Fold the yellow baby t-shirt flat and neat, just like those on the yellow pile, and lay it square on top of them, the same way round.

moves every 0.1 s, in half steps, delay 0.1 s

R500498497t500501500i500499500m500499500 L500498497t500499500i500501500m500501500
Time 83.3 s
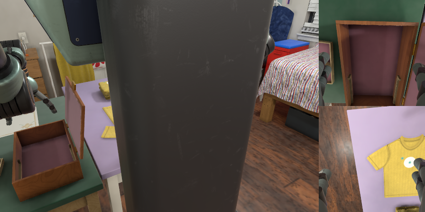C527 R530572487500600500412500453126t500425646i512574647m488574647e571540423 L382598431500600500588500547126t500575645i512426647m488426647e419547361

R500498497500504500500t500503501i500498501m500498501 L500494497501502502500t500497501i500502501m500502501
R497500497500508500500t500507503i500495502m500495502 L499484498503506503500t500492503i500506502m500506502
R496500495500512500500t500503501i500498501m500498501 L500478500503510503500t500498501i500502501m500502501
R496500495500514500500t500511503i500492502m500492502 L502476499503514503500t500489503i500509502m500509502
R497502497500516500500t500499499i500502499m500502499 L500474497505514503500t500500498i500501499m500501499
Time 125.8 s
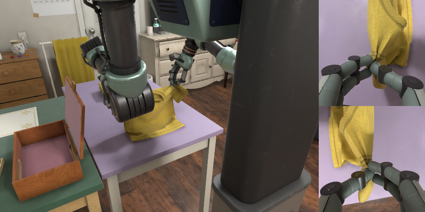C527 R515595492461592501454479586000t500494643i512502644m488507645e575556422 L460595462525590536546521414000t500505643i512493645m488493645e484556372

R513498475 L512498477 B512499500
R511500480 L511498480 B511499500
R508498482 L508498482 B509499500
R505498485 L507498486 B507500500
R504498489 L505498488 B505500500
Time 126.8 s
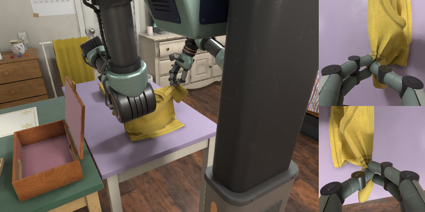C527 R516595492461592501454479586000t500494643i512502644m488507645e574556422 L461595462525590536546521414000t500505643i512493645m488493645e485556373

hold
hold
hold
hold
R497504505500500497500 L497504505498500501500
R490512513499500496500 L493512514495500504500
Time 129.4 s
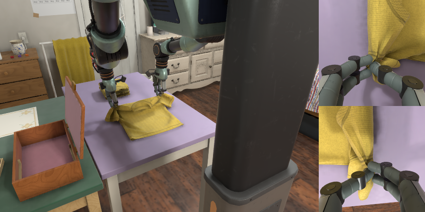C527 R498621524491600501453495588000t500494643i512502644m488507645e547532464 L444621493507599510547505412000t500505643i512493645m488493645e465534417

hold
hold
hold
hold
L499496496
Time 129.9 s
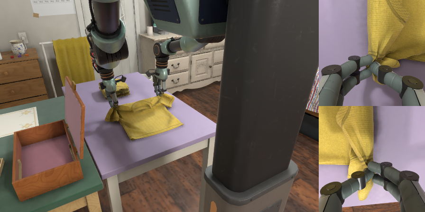C527 R498621524491600501453495588000t500494643i512502644m488507645e547532464 L444621493507599510547505412000t500505643i512493645m488493645e465534417

hold
hold
hold
hold
Re498504501 Le500502503
Re500514497 Le502512499
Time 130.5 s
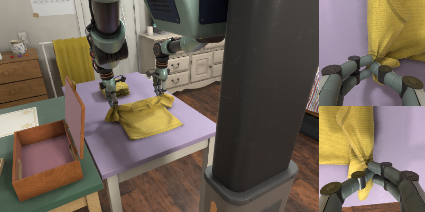C527 R498621524491600501453495588000t500494643i512502644m488507645e547532463 L443621493507599510547505412000t500505643i512493645m488493645e465535417

Re502522493 Le503520497
Re502526493 Le505524496
Re502530493 L502494499e505528496
R502494499e501534492 Le505532496
Re501538492 Le505536496
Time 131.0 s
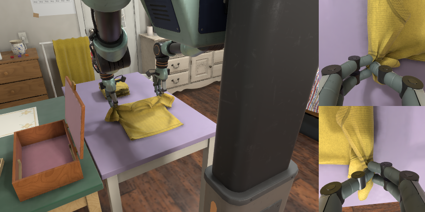C527 R498621524491600501453495588000t500494643i512502644m488507645e548542460 L444621493507599510547505412000t500505643i512493645m488493645e467543415

Re499540493 L500496497e505540496
Re499542493 Le506542498
Re498544494 Le504542499
Re497544497 Le504542502
Re496542498 Le503540503
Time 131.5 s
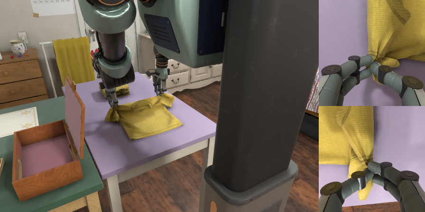C527 R498621524491600501453495588000t500494643i512502644m488507645e548554457 L443621493507599510547505412000t500505643i512493645m488493645e469556413

Re496540498 Le503540503
Re496540501 Le501538504
Re496538501 Le501538504
Re494536502 Le500536506
R502498496e494534502 Le500534506
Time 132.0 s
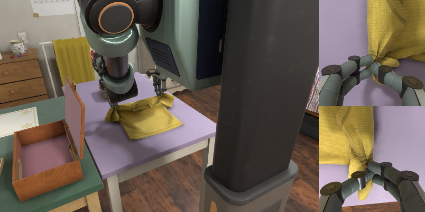C527 R498621524491600501453495588000t500494643i512502644m488507645e547566457 L443621493507599510547505412000t500505643i512493645m488493645e470567413

Re495530504 L500498497e498530507
Re494526505 Le498526507
Re495522507 Le498524507
Re495518507 Le498520507
Re497514505 L502498499e498514507
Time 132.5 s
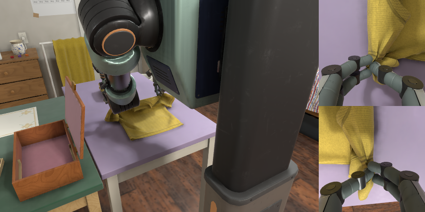C527 R498621524491600501453495588000t500494643i512502644m488507645e546574457 L443621493507599510547505412000t500505643i512493645m488493645e471575414

R502500499 L502500499e497510505
Le497506505
hold
hold
hold
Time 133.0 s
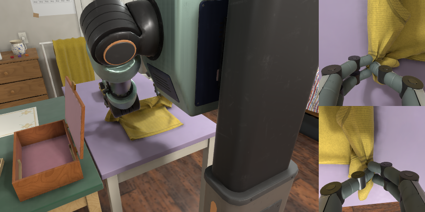C527 R498621524491600501453495588000t500494643i512502644m488507645e546576457 L444621493507599510547505412000t500505643i512493645m488493645e471577415

hold
R498504504 L497504503
R495508510 L494508508498500501500
R492512515500500497500 L492512515496500501500
R490514519 L490514519496498501500
R489516520500500497500 L489516520497498503500
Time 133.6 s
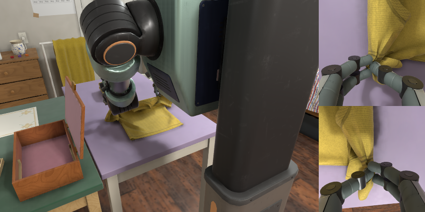C527 R497623526493600501452496588000t500494643i512502644m488507645e545573461 L442623496507600508547504412000t500505643i512493645m488493645e468573418

R489518520 L489516520497500503500
R490516522 L488518523496500501500
R488516523500500497500 L488518523496500501500
R488516523 L489516520497500503500
R490514519 L490514519498500504500
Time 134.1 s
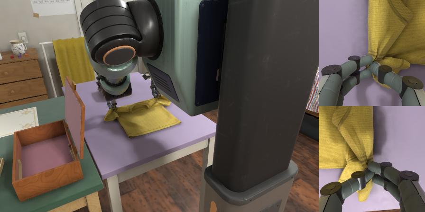C527 R493629533495600500452497588000t500494643i512502644m488507645e542563469 L439629502505600503548500412000t500505643i512493645m488493645e462563426

R493512514502500499500 L492510515
R495506510 L495506510498500501500
R498502504
R502498499 L500498497
hold
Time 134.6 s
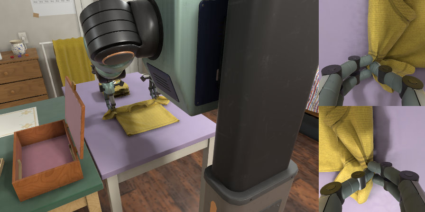C527 R491632537496600501452497588000t500494643i512502644m488507645e540556473 L437632506503600502548500412000t500505643i512493645m488493645e459554431

hold
hold
hold
L502496493
R502496493 L503496492
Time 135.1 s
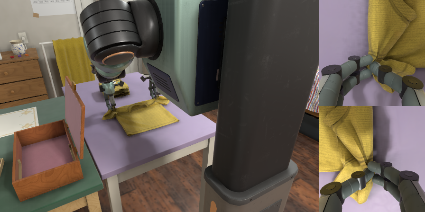C527 R491632537496600501452497588000t500494643i512502644m488507645e540556473 L437632506503600502548500412000t500505643i512493645m488493645e459554431

L503496492
L502496493
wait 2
Rt500518489i500489494m500484493 Lt500483490i500515493m500515493
R503496497t500509495i500497498m500492497 Lt500492496i500507497m500507497
Rt500497501i500507502m500502501 L500496497t500503502i500498501m500498501
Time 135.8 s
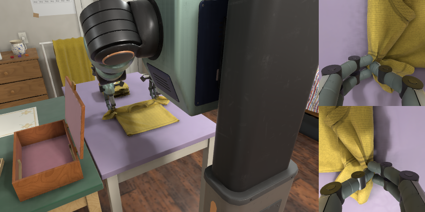C527 R491632536496600501452497588000t500494643i512502644m488507645e540557473 L437632505503600502548500412000t500505643i512493645m488493645e460555430

Rt500493502i500510503m500505501 Lt500508503i500495502m500495502
Rt500492503i500510503m500506502 Lt500509503i500494502m500494502
Ri500508502 Li500495501
Rt500494501i500507501m500506501 Lt500506500i500494500m500494500
R502496496i500504500 Li500496500m500496500
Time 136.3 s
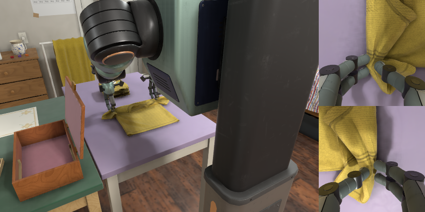C527 R491632537496600501452497588009t500486646i512513647m488512647e540556473 L436632506503600502548500412009t500514646i512488647m488488647e459554431

hold
L502496496
R503496497t500496500i500504500m500504500 Lt500504500i500496500m500495500
R502496499 L502494496
Li500496500
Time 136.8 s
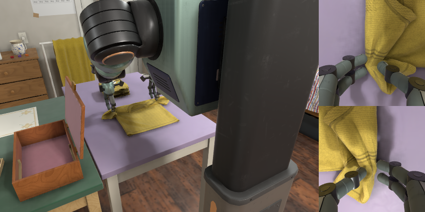C527 R491631537496600501452497588019t500482646i512517647m488517647e540555474 L436632506503600502548500412019t500519645i512483647m488483647e459554431

Ri500502500
hold
R503496495
Rt500496500i500504500m500505500 L502496496t500504500i500496500m500496500
R502496496
